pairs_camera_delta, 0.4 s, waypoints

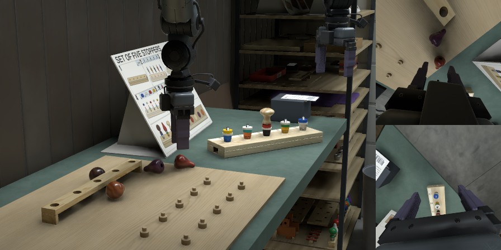R 419 -157 1661, 1 97 23, 56 19 -81, 94. L -19 38 1386, 1 97 23, -22 -23 95, 51. Base. Camera 439, -1 -97 -23

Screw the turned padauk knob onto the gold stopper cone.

R: position x=+0 y=+0 z=+0 | L: position x=-2 y=+47 z=+14 rotation rx=-0.4 ry=+4.4 rz=+1.1
